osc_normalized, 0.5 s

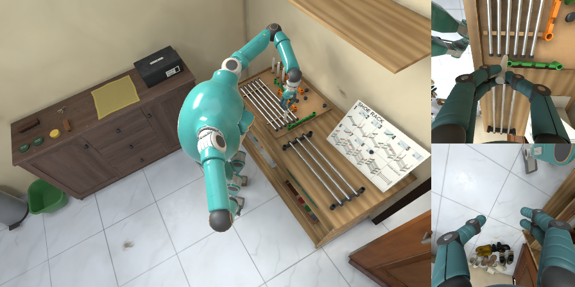R 123 -393 636, -1 2 -100, 34 94 2, 59, tips 0 -39 145, 12 37 146, -12 37 146. L 361 221 925, -6 -4 -100, 78 61 -8, 4, tips 0 11 145, 12 -10 146, -12 -10 146. Base. Camera 309 -793 2115, -22 50 -84, 97 20 -14

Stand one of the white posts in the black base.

[0.000, 0.000, 0.000, 0.000, 0.000, 0.000, 0.05, 0.000, 0.000, 0.000, 0.000, 0.000, 0.000, 0.000, 0.000, 0.000, 0.065, -0.716, -0.124, 0.000, 0.000, 0.000, 1.00, 0.000, 0.000, 0.000, 0.000, 0.000, 0.000, 0.000, 0.000, 0.000, 0.000, 0.000, 0.000]
